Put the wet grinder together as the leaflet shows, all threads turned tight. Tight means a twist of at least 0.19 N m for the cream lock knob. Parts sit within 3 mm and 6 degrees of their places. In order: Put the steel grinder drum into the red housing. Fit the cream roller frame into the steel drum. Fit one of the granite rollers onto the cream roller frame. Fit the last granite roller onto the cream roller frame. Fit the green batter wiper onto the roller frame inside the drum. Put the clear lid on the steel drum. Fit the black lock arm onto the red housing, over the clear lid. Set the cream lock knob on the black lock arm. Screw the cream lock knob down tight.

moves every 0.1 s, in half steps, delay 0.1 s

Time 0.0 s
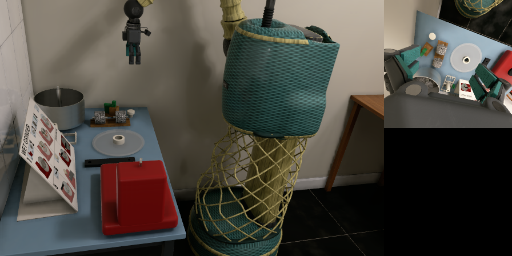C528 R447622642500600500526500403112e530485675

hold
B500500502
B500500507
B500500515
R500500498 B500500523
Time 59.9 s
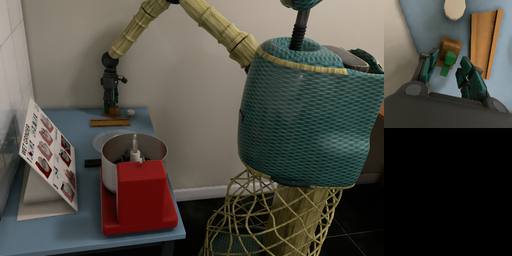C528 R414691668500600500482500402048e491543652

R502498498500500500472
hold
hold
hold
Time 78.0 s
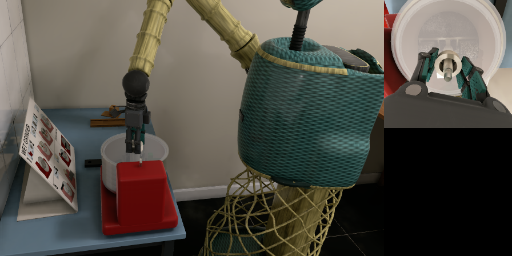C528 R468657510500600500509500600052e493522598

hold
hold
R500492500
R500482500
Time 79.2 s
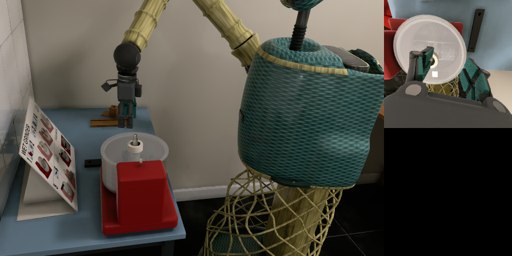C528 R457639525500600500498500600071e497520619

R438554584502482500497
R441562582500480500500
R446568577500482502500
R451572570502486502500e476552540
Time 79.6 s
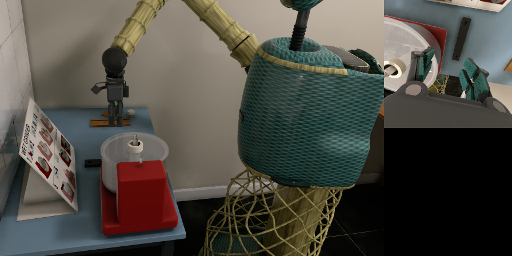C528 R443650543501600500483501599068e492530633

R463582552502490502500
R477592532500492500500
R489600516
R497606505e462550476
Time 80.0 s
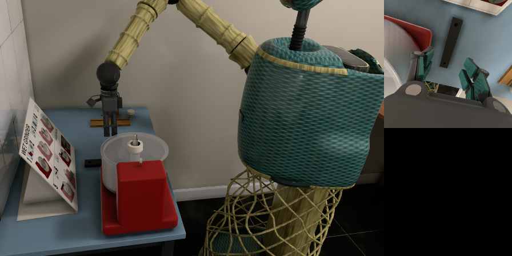C528 R436669554501600500476501597068e486541639

R500604500502500502500e465548473
R502592498e469546473
R502570498
R502544498
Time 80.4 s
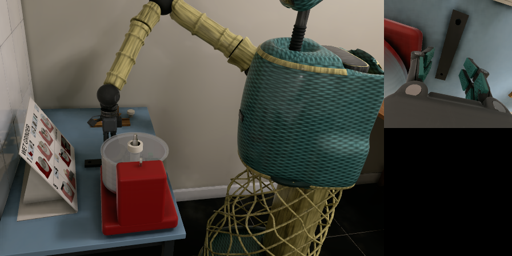C528 R436690554501600500476500597068e478552634

R500522498
R500510498
hold
hold
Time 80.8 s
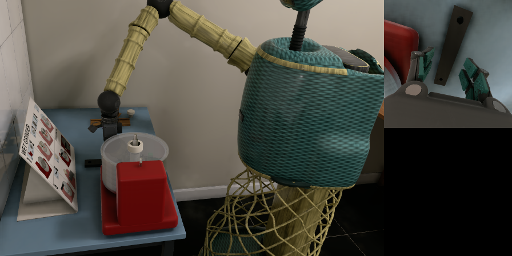C528 R436695554500600500476500597068e476556631

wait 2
R500510500
R502524500
R502538500
R500546500
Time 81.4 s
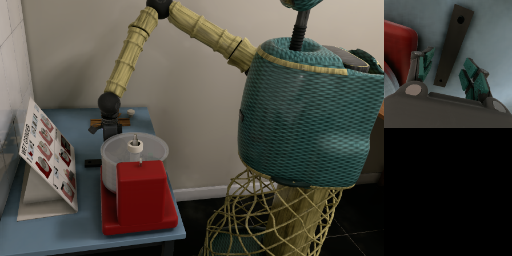C528 R436697554500600500476500597068e475557630

R500538500
R500524500
R502512498
R502504498
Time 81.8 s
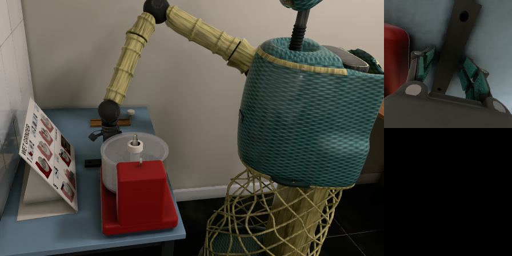C528 R436705554500600500476500597068e473561628

hold
R500498500500500500461
hold
hold
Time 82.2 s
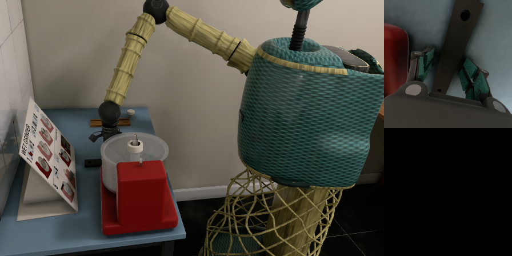C528 R436706554500600500476500597068e473561628

hold
hold
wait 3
R500488500
R500470500e509486516
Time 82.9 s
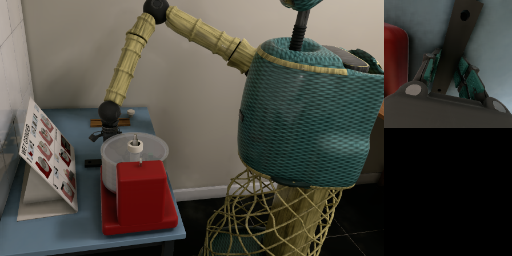C528 R436706554500600500476500597040e473561628

R500444498e517472526
R500420498
R498400500
R500388500
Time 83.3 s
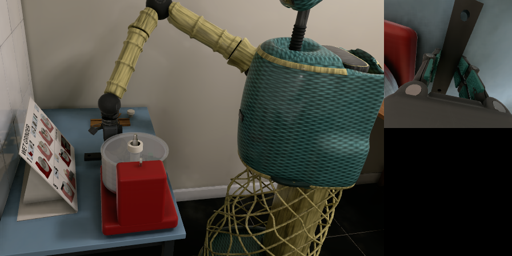C528 R436695554500600500476500597040e476555631

R500384498e540444533
R500384498e540450533
R504388491500506500500e538450522
R510394480500514498500
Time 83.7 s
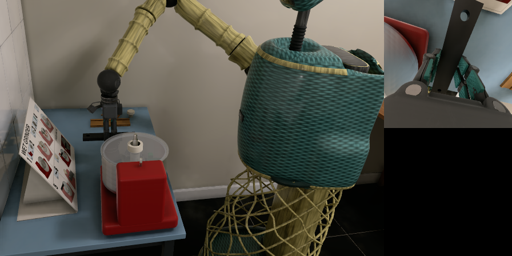C528 R436670554500600500476500597040e485543638

R522404460500526498500
R532414441500540500500
R542422423500552500500
R551430410500560498500
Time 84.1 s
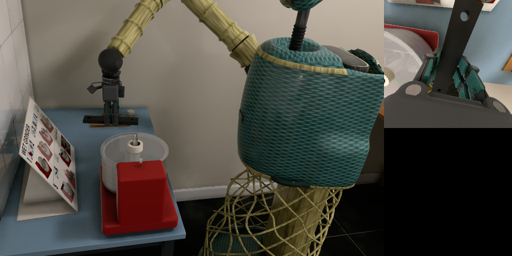C528 R441650546500600500495500600040e493530635

R554442405500564498500
R557452401500568500500e536440403
R557466397500570500500e538446393
R560478394500572500500
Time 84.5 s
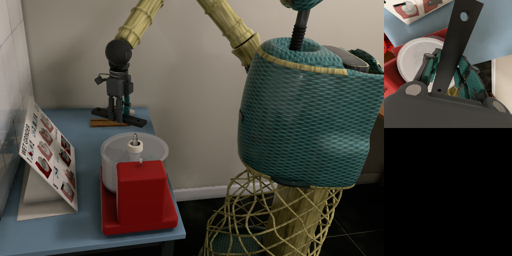C528 R452637526500600500542500591040e500515615

R560492392500574500500
R562500394498574500500
R556504405498568498500
R547506420498558498500
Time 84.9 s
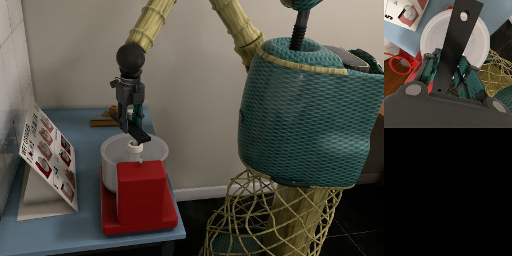C528 R465634503499600500583500555040e511506588

R532508443498540500500
R519506467500522500500
R507502485500510500500
R501500496498504500500
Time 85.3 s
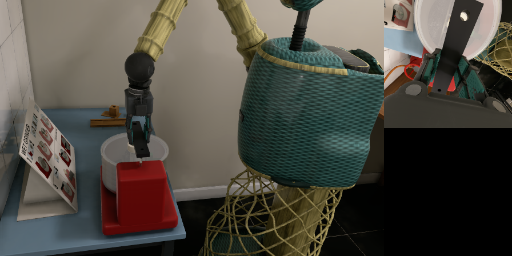C528 R473636490500600500597500526040e518503572

hold
R502500500500500500500
hold
hold
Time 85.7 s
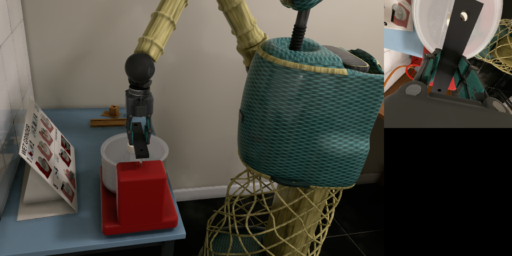C528 R473636489500600500597500524040e518503571

hold
hold
R498502498
R498508498
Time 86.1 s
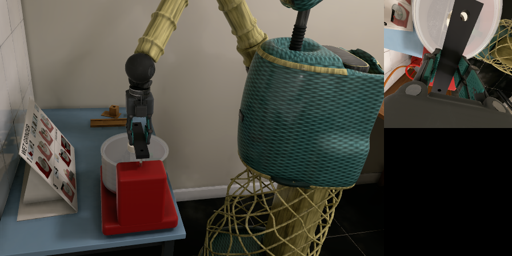C528 R473636489500600500597500524040e518503571

R498518500
R498524500
R500526500
R500526500
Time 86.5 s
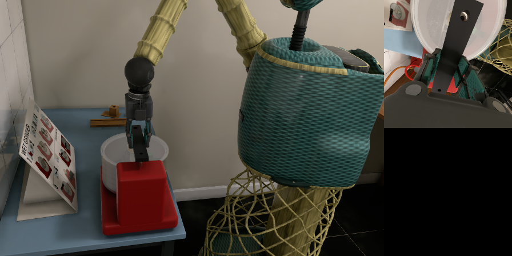C528 R473640489500600500597500524040e517505569

R500526500
R502524500
R502516500
R500510498
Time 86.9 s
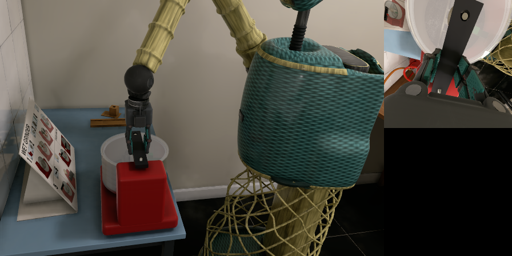C528 R473646489500600500597500524040e515507567

hold
R500502500
hold
hold
R500500500500500500520
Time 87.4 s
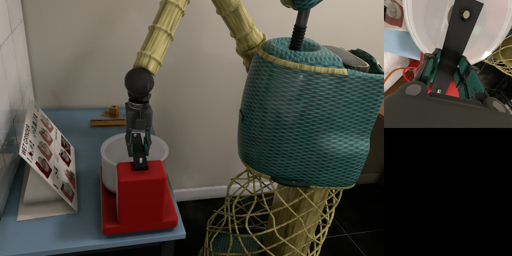C528 R473647489500600500597500524040e515508566

hold
hold
hold
hold
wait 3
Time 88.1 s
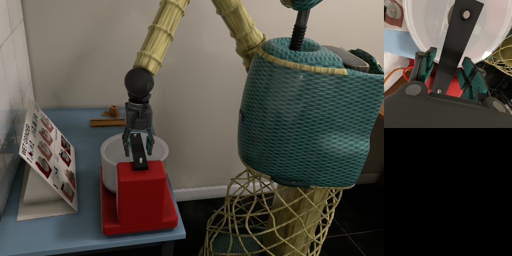C528 R473647489500600500597500524060e515508566

R502494502
R501484506500502500500
R496472520500504500500
R492466541500508500500
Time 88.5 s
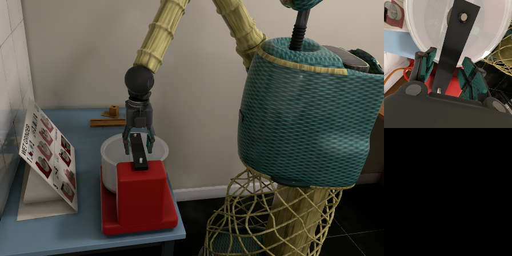C528 R473645490500600500597500523060e515507567

R486468571500514500500
R482478598500520500500
R479490616500524500503
R477504624500524500500
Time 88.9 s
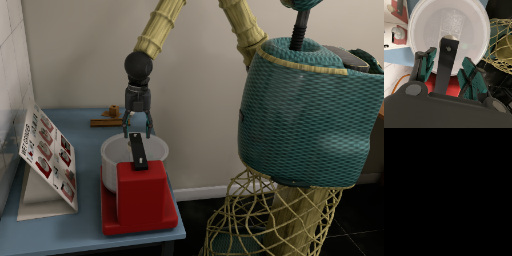C528 R469639507500600499599500512060e519501578

R477518626502524500500
R477528624502524498500
R480536622502524498505
R478542622502524500500
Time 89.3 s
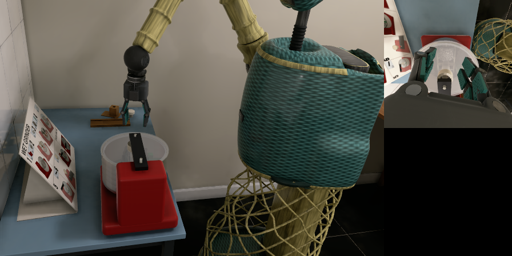C528 R465643534500600499600500493064e520499593

R478544620502524500500
R480544620502524500500
R478544622502524500500
R478546622502522500500
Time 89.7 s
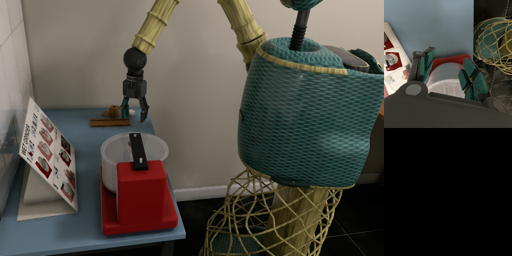C528 R460653560500600499597500475065e518500604

R478544620502522500503
R478544620502524500500
R478544622504524501500
R478544622504524501500
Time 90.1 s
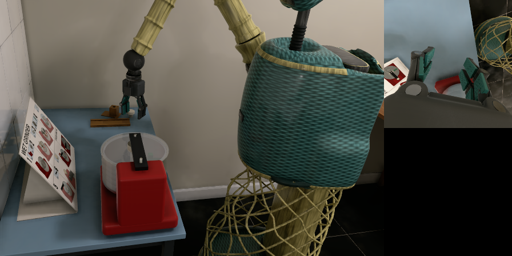C528 R455662586500600499591499459068e514504616

R476544620502524500500
R476544622502524500500
R478546622502522502500
R476544622502522502500
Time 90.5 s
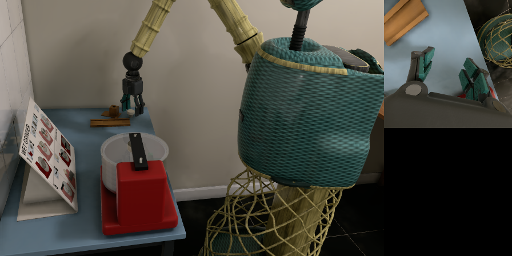C528 R451672613501600499582499443068e509511629

R478544622502524500500
R478542622502524500500
R478544622502524500500
R478544622504524501500e489548565
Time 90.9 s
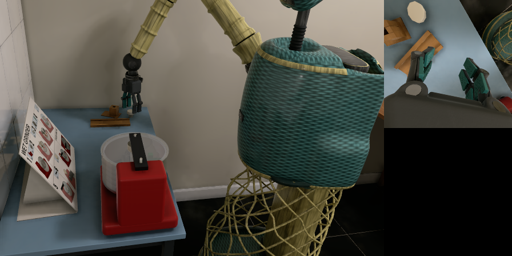C528 R446682639500600499571499430068e506520644

R479540614504522501500e492548562
R480536600502520500500e494542552
R485528576502516500500e493534537
R491516547502510502500e496522522
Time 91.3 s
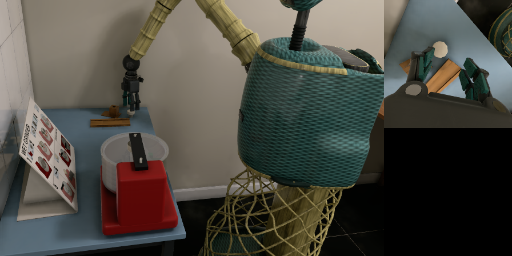C528 R442691663501600499559499419068e504530658

R495506525e498510508
R498502510
R500500502
hold
